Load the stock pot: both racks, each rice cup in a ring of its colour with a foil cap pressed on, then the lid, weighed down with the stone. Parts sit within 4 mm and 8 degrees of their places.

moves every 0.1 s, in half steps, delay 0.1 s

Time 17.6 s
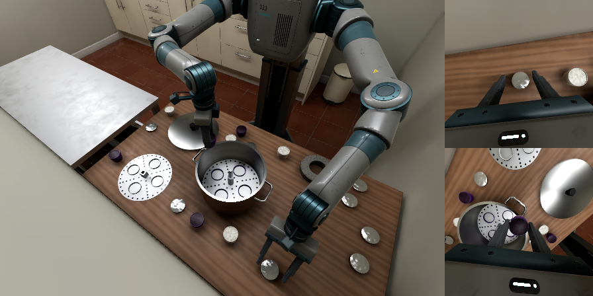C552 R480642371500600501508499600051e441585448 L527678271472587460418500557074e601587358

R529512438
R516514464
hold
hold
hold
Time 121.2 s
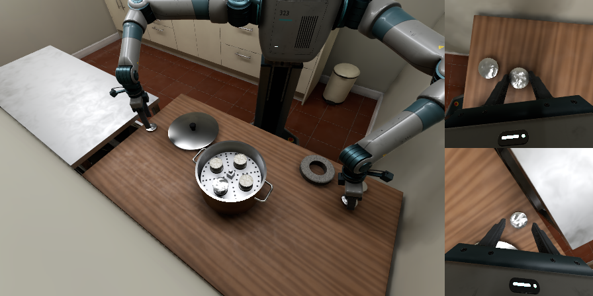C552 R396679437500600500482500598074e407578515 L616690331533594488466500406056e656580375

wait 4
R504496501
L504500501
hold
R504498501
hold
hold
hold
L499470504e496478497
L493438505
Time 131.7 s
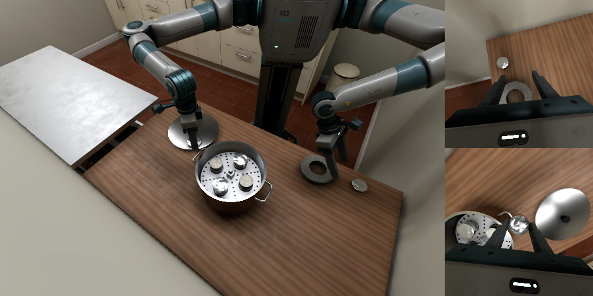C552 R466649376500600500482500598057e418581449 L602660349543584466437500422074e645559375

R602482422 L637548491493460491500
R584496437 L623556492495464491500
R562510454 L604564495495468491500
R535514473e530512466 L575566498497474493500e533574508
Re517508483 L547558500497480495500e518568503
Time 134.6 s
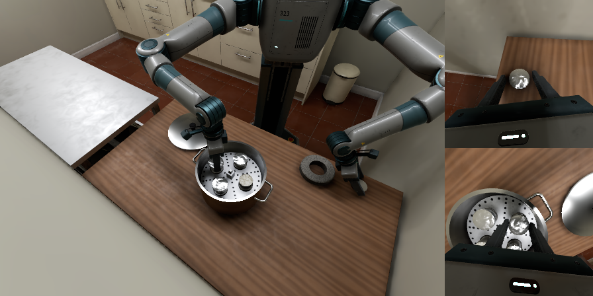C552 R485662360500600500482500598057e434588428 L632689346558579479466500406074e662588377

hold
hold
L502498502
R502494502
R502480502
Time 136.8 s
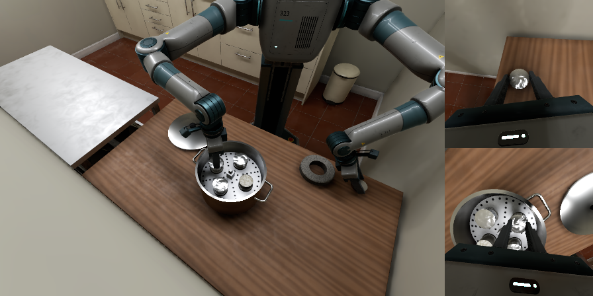C552 R485660360500600500482500598037e433587428 L632689346558579479466500406057e662589378

R502528502
hold
hold
hold
hold
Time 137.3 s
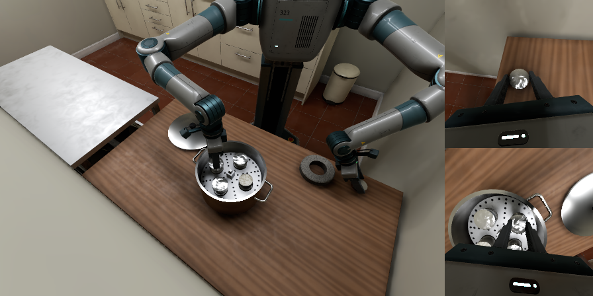C552 R484661360500600499483501598037e433588428 L632689347558579479466500406057e662589378

hold
L500500498
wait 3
R503482507 L492472499
R500444512502498500500 L482444497500502500500
R491414531502492500500e481454517 L458414495500508500500
R477400553500486500500e466444535 L432400497500516500500
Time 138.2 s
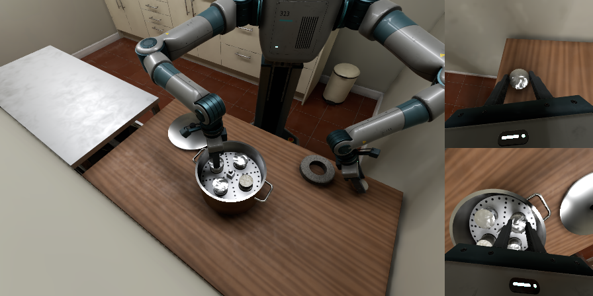C552 R485657360500600500482500598037e433587428 L631684345558579479466500406057e662587377

R464422581500474500500e450458559 L403402498500524500500
R456452596500464500523 L383414497500528500500
R453482600500456500500 L372428491500532500500e410462479
R456498596502454500500 L362442487500534500500e399464483
R458510594502452500500 L360450487500538500500e395468484
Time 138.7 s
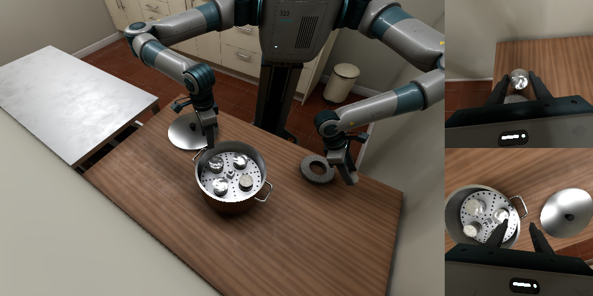C552 R477645377500600499461501592060e423579441 L610666344553579469450500414057e652577374

R462518591502452500500e459514578 L358458490500538500500e396476491
R463518587500452500500e461508577 L356456490500540500500e400478493
R465524585502454500500 L355462492500540500500e397480499
R464526583502454500500 L356462490500542500500e404482502
R464526581502454500500 L354462490498542502500e404480506
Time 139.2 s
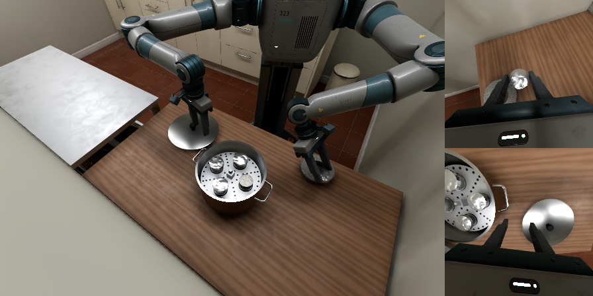C552 R469649395500600499433500574060e414580458 L580658342543579456428501430057e631571373

R464528579500454500500 L356462490500542502500e409482509
R466530580500454500500 L356462490500542502500e407482513
R466532582500452500500 L355460492500540502500e410486515
R466536582500452500500 L353460492500540502500e408486519
R466540583502452500500 L353464494498538502500e405492523
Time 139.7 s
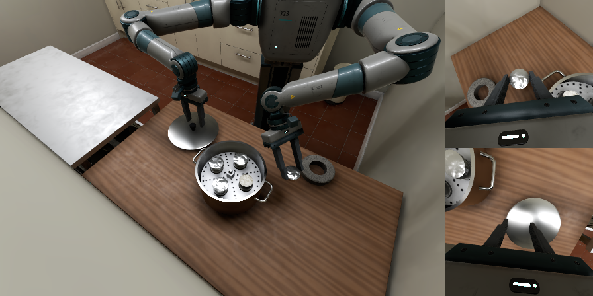C552 R462656411500600499412500548060e409581475 L550650340529579446411501454057e612567375

R466548583502454500500 L353468492498536502500e409498525
R467558578502456500500 L359476493500534502500e408504527
R470564570500458500500 L371482493500530502500
R477566553500464500500 L397498497500524500500
R486558536500472500500 L425512498498518502500
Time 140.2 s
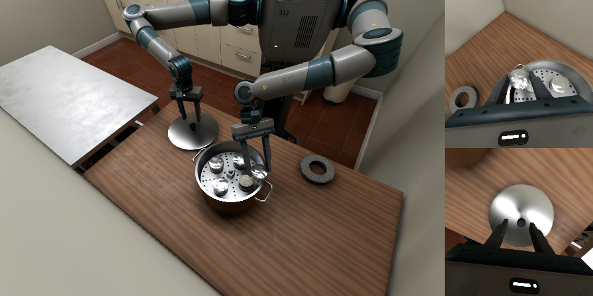C552 R454667427500600500402500518060e406582493 L520645339515579441403500476057e593565380

R495540519 L458514499
L482508499
hold
hold
hold
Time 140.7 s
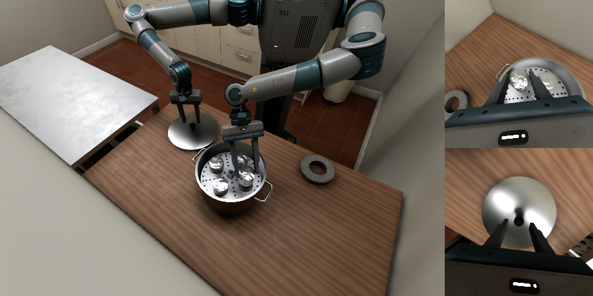C552 R453674430500600500400500508060e406583497 L513647338511579439402500482057e587568383

hold
hold
hold
L504498503
hold
hold
L504496503
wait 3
R502518502 L504522503
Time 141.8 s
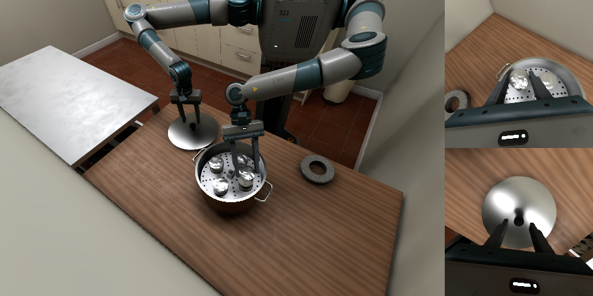C552 R453674430500600500400500509060e406583497 L513647339511579439402500482057e587568382

R500536502 L503546505
R500550502 L503564505e485544504
R500550500 L503562505e487540504
R502542500 L502550502e489532504
R504530503 L503536505
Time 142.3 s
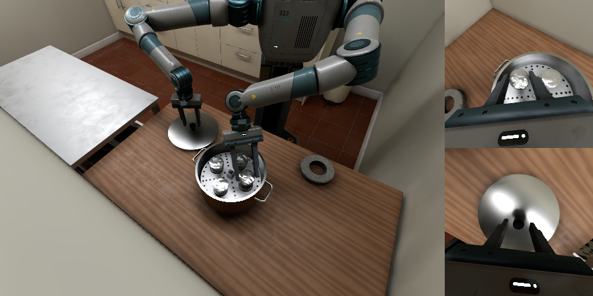C552 R453680430500600500400500509060e406585495 L513654339511579439402500482057e586574383

R504518503 L504522503
hold
hold
R500498500500498500460 L502502502502500500507
R500498500500498500460
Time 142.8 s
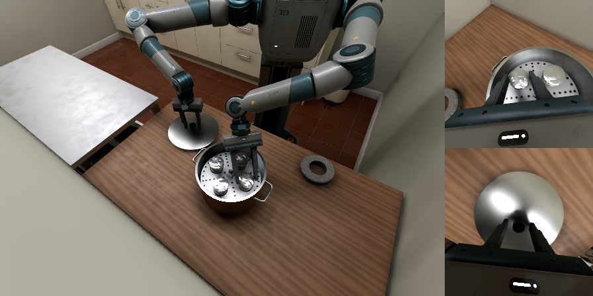C552 R453685430500600500400500509060e407586494 L513660339511578439402499482056e586577383

R502498500500500502460
R502498502500500502490 L502496502500500500500
R502498502500500502490 L502494502
R502498502500500500490 L502480498
L503468496
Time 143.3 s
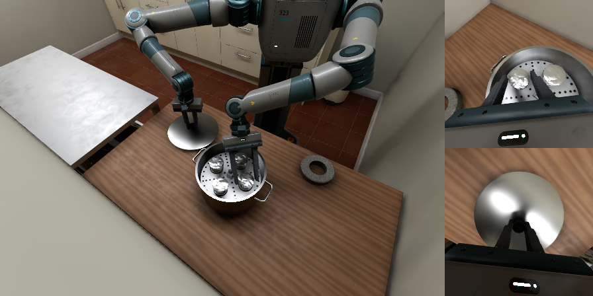C552 R453685430500600500400500508031e407586494 L513661339511579440402500482064e585577383

L505466497
L504476499
hold
hold
hold
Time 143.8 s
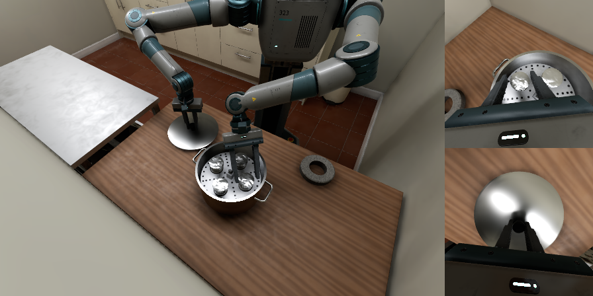C552 R453685430500600500400500508031e407586494 L513656338511579440402500482064e586574382

L502496502500500500473
hold
hold
hold
L504500501
L504504501
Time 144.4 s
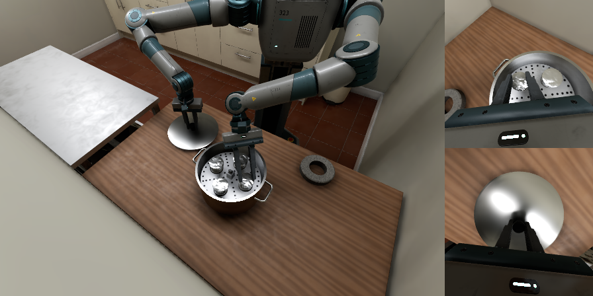C552 R453685430500600500400500508031e407586494 L513656339511579440402500482037e586574383

L504510501
L502518502
L502524502
L502530502
L503528505e489518504
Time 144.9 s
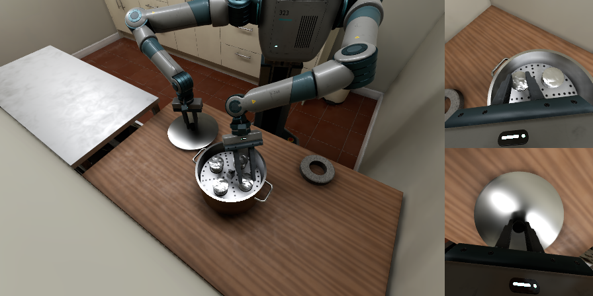C552 R453685430500600500400500508031e407586494 L513659338511579439402500482037e586576383

L501528504
L501526504
R502498498
hold
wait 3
R503498496
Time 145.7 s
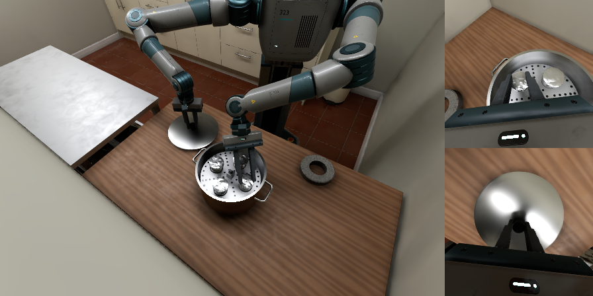C552 R453685430500600500400500508031e407586493 L513659338511577438402499482037e585576383

hold
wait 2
R500496498
hold
hold
R502472498 L507486507
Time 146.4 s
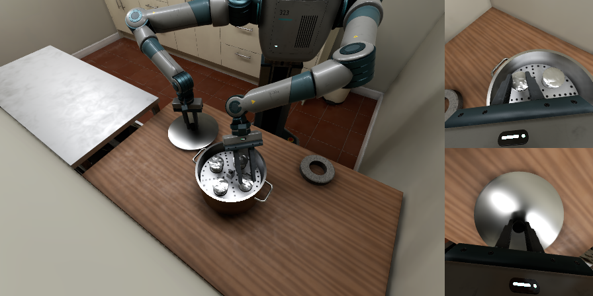C552 R453685430500600500400500508031e407587493 L513659338511577438402499482037e585576383

R502442498 L516448511
R505406495 L537424520508504499500e545440483
R507378493 L562414529510508502500e575432474
R515366484 L588436545516514503500e605438469
R519366469 L607462550522518504524e629454467
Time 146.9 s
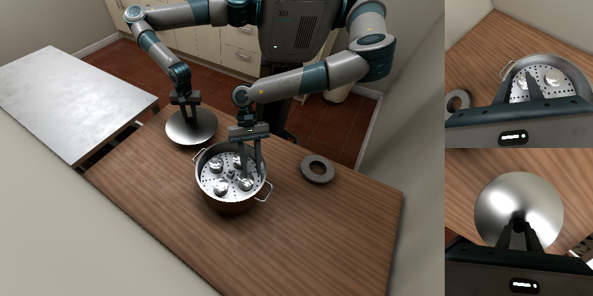C552 R453674428501600501400500508031e406583496 L517650340510580440401500484037e592568380

R527376450 L619486554528520503500
R532386430 L622502557532522501500
R539402413 L626514560534524502500
R545418402e519482384 L626520562535526500500e650504491
R550438393e527484373 L625528564535526500500e646512498
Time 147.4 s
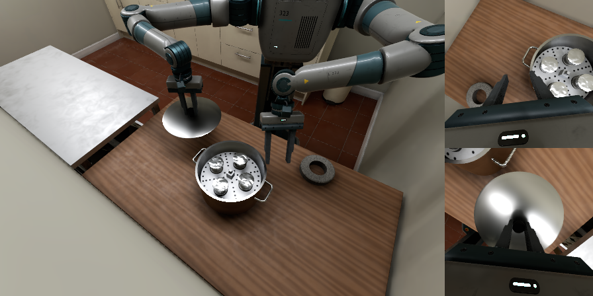C552 R458649418500600501400500508031e407580485 L540647350501589455400500498061e621562374

R556452386498500502500e534484368 L623536563535526498500e637518505
R556468382e543492365 L620548561535526496500e626530509
R559478376e550494370 L616560558536526494500e613538513
R557484376e556498373 L607574554534526493500e597548514
R557486376e561496376 L595588548532524493500e575554515
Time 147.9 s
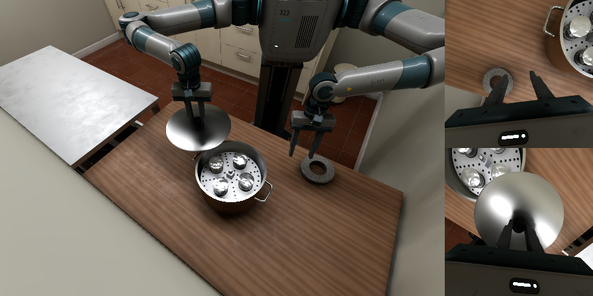C552 R469640392500600501400500508031e414577459 L567656363496598480402500519061e649566374

R557486376e570496386 L575596539527522494500e549558508
R557486378e571496388 L554598531523518494500
R554488385e574498397 L533584520517514495500
R550488395e572496409 L518570513513510496500
R541492414e561498429 L509546508509506497500
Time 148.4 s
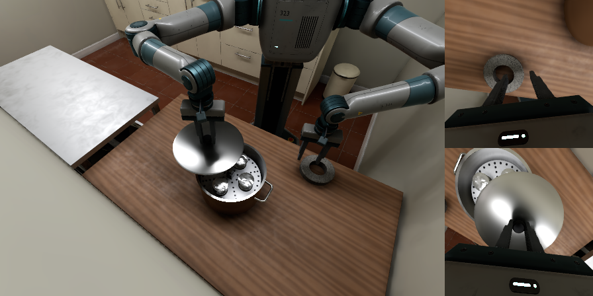C552 R480638366500600501400500508031e427576436 L579675369499600497405500532061e660576376

R531492434e550496445
R519492461
R511494482
hold
hold
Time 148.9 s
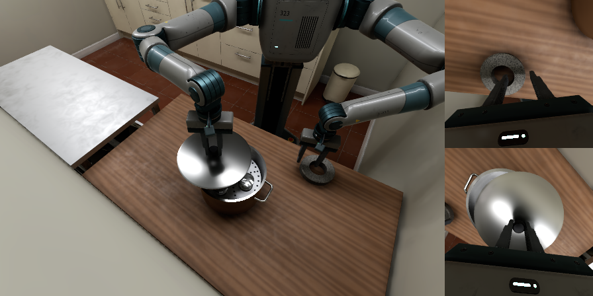C552 R485637355500600500400500508031e436575425 L580679369500600500406500534061e659580376

L502498502
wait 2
R501496504
R501496506 L499498504
hold
R501494506
hold
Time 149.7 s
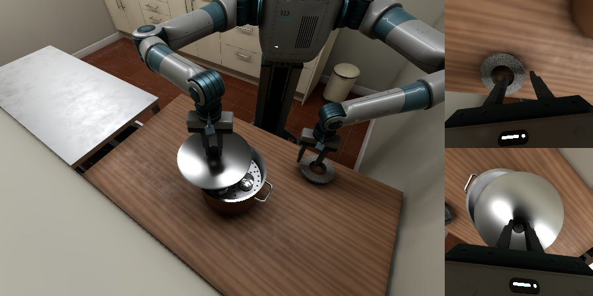C552 R485638355500600500400500508031e436575425 L580679370500600500406500534061e659580376

hold
hold
R523500494 L502518502
R545508487 L502538502
R568514479 L504552503
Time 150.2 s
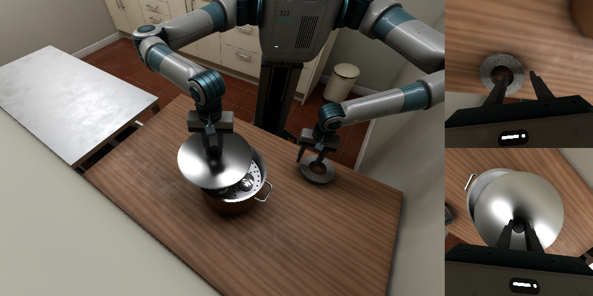C552 R486638355500600500400500508031e436575425 L580680370500600500406500534061e659580376

R573518478 L504552501
R564520482 L504542503
R545524487 L502530502
R525526494 L499518504
R512528498
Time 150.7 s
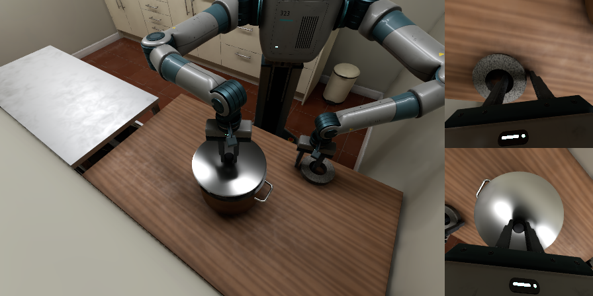C552 R497642351500600500400500508031e444578417 L580689370500600501406500534061e658587376

R504530501
R502532502
R502528502 L502498502
R502524502
hold
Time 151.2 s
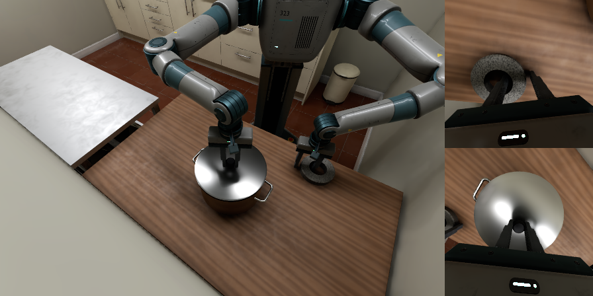C552 R499650350500600500400500508031e445581417 L580690370500600500406500534061e657587376

hold
hold
R501500504500500500521 L502498502498500500460
L502498502498500500460
L502498502500500500460
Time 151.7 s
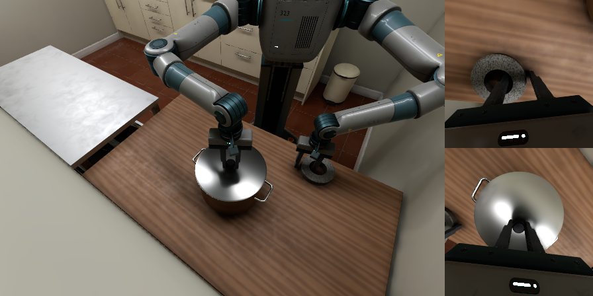C552 R499651350500600500400500508048e445583417 L580690370500600500406500534043e657587376

L502498502500500500465
R500494502 L500494502
R499470504 L500472502
R499442508 L496442501
R493408519 L486404500500502500500
R486390536 L474372498498506498500e481426491
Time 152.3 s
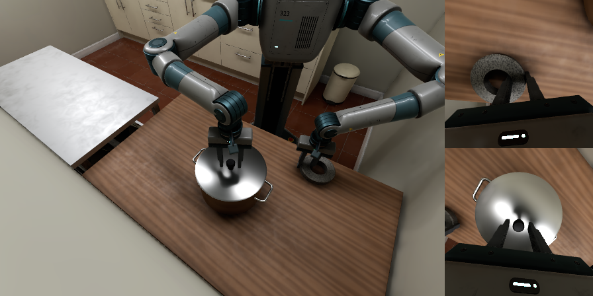C552 R499650350500600500400500508052e445581417 L580689370499600501406499534035e659586376

R473392564 L456362499499516496500
R461410587500500500540 L440364496499526496500
R449444609500500500540e430474569 L420378495498536498500e423430487
R443474620502500500536e423486584 L406390492498540498500e409438487
R442502628 L394406492498544498500e394448488
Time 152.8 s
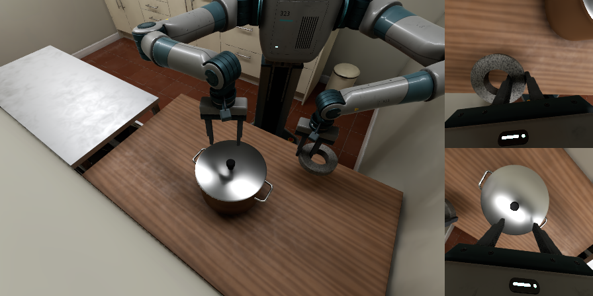C552 R493629363500600499400500508092e436572425 L571664369499600501411499545035e653572375

R442522628 L386418491496546499500e386460491
R444534629 L382432490496546499500e381474494
R444542627 L380440490496546499500e381482498
R446544627 L380448492498546500500e374486503
R447544625 L378452490496548499500e371490509
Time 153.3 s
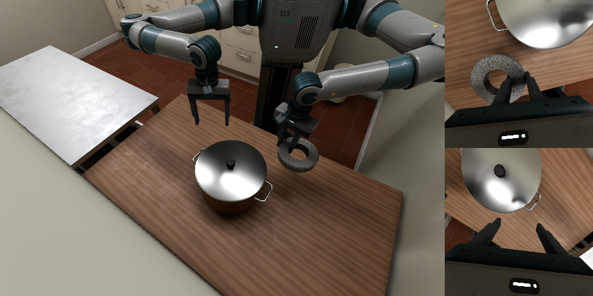C552 R482633388500600499400500508100e420573446 L547648367499600501429499571035e631564373

R450540619 L376454491496548499500e372494515
R456536608 L374454489496546499500e365496522
R462530591 L372456491496546499500e361500530
R472524572 L370460488496544499500e358502539
R485512544 L376468489496540499500e358504547
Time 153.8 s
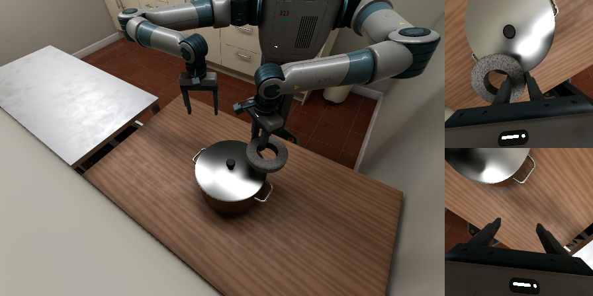C552 R471642411500600500400500508100e410577470 L521640365500600502457498590035e606563376

R494506523 L386476489496534499500e367508553
L408492493496526501500e387512548
L434502493494518501500
R504496503 L464506496494510501500
hold
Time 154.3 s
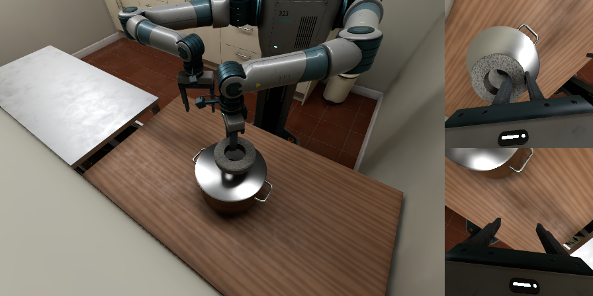C552 R469644416500600500400500508100e409578476 L498638364500600502480498598035e581566386

hold
hold
hold
L502492500
L502492500494500499500
